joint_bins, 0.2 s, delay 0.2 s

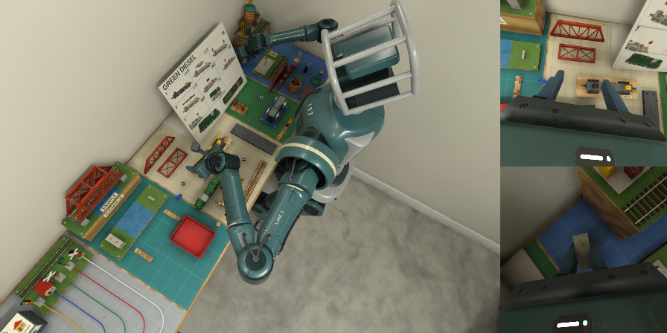R joints 68 54 -82 95 -137 71 78, 573 -340 30, 49 -26 -83, -47 -88 0, 23. L joints 49 96 -57 144 -126 55 54, 388 309 149, 64 -8 -76, -14 -99 -1, 70. Torso joints 416. Base. Camera 90 640 1057, 12 -41 -90, -86 -49 11

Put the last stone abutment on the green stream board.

139 132 135 132 139 140 118 36 128 129 128 129 128 128 128 163 128 128 128 128
